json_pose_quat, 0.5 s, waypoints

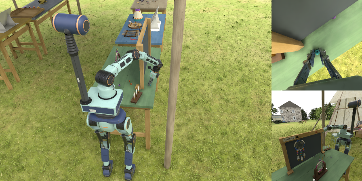R 609 -243 31, 11 32 -94, 95 -30 1, 21. Base. Camera -1168 -524 1360, 76 19 -62, 20 -98 -5
{"arm": {"position": [0.609, -0.243, 0.031], "rotation": [0.099, -0.793, -0.584, -0.143], "gripper": 0.021}, "base": [0.000, 0.000, 0.000]}

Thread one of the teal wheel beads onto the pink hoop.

{"arm": {"position": [0.609, -0.243, 0.028], "rotation": [0.100, -0.794, -0.583, -0.142], "gripper": 0.030}}
